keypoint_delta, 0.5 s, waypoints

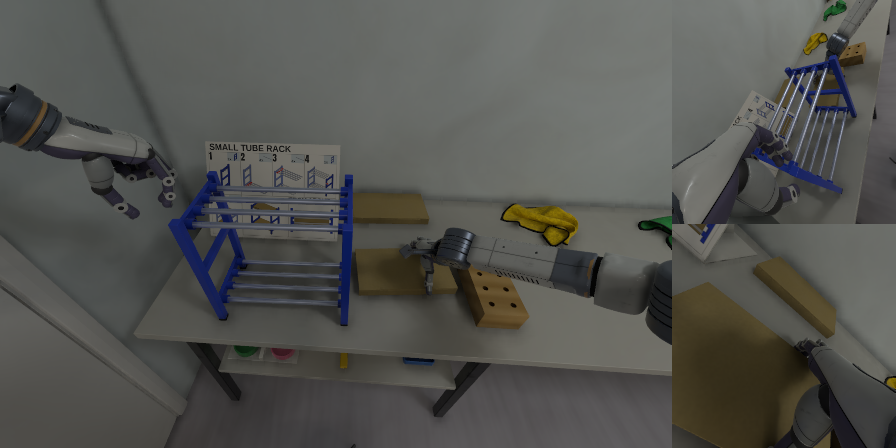R 242 619 499, 0 100 -3, -2 3 100, 96, tips 15 -37 106, 22 130 106, 4 130 109, -12 131 105, -31 125 83. L -288 253 335, 0 100 0, -71 0 -71, 30, tips 15 -24 125, 24 -69 125, 6 -69 125, -10 -40 66, -21 -40 59. Base. Camera 632, 0 66 75, 100 0 0

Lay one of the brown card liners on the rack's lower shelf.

R496501390514501506483501494t499501501i499498502m500499501r500500500l500500500 L500500500t500501500i500500500m500500500r500500500l500500500 B500500500
